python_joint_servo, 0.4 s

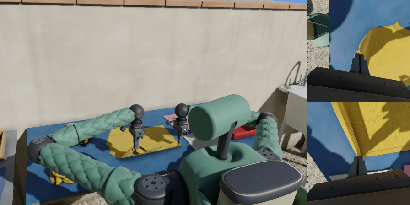R joints 84 50 -85 115 90 -94 -26, 683 -201 842, -7 0 -100, 100 1 -7, 3. L joints 88 43 -84 120 95 -96 -12, 635 109 898, -7 0 -100, 100 1 -7, 3. Torso joints 525. Base. Camera -525 526 1736, 83 -37 -41, -38 -92 5
right.servo_j([1.468, 0.881, -1.480, 2.014, 1.571, -1.634, -0.449])
right.gripper.move(0.003)
left.servo_j([1.544, 0.751, -1.464, 2.093, 1.657, -1.675, -0.213])
left.gripper.move(0.003)
torso.move(0.525)
base.move(0.000, 0.000, 0.000)

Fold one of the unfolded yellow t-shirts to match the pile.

right.servo_j([1.486, 0.842, -1.490, 1.919, 1.680, -1.691, -0.495])
right.gripper.move(0.000)
left.servo_j([1.559, 0.701, -1.458, 1.924, 1.763, -1.733, -0.316])
torso.move(0.526)
